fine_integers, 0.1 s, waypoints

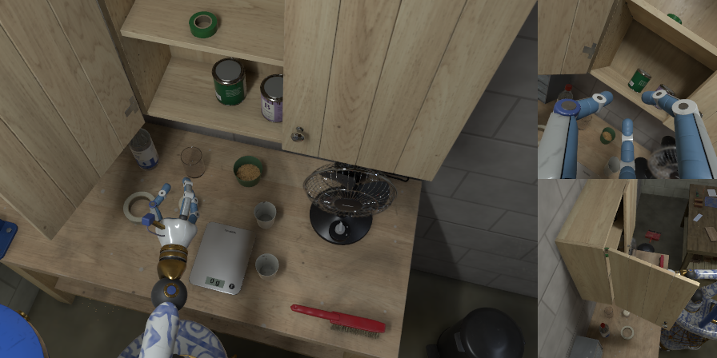R 418 129 538, 90 43 -5, 43 -90 0, 47, tips 0 -32 147, 27 16 146, -27 16 147. Camera 33 -299 1616, 41 21 -89, 44 -90 -1
41777,12876,53797,-20303,-4595,-19359,4689,0,-3176,14674,2725,1580,14647,-2683,1570,14678

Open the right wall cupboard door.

48242,5061,53890,-21089,-2788,-20529,4749,0,-3200,14681,2773,1565,14675,-2709,1595,14687
